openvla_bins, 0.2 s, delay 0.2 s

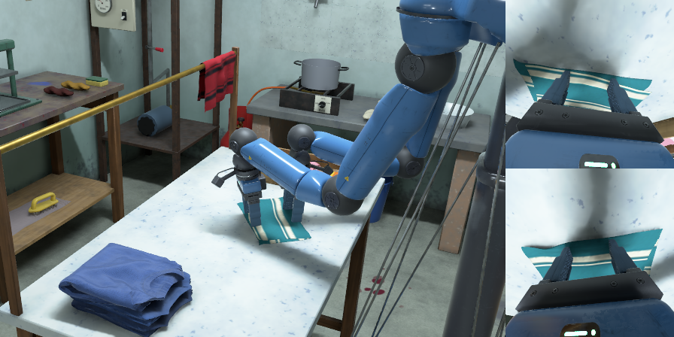R 113 123 1606, -8 92 38, 26 39 -88, 69. L -1 130 1575, 10 90 42, -24 -39 89, 70. Base. Camera 759, 5 -92 -39

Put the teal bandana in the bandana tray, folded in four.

128 130 129 128 128 128 186 128 131 129 128 128 128 190 128 128 128
